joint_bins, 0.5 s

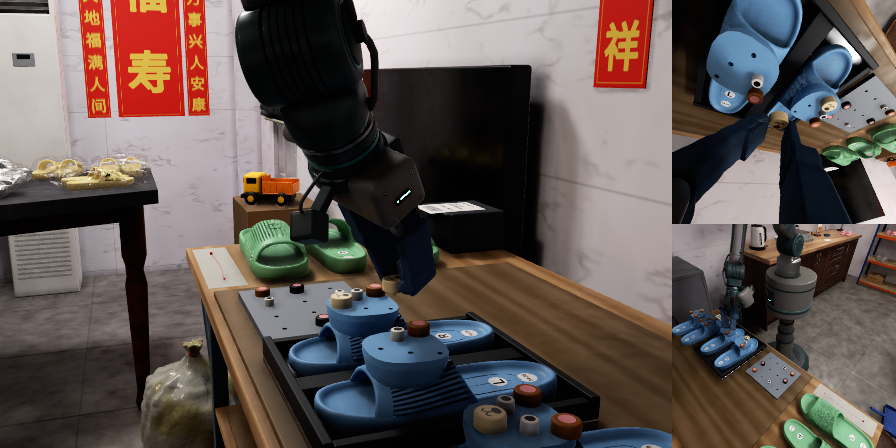R joints -29 37 125 -55 -23 45, 475 340 141, 27 52 -81, -70 69 21, 20. Torso joints 264. Camera 489 -287 322, -11 97 -22, 99 11 0

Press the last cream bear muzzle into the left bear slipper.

143 131 138 166 121 98 45 128
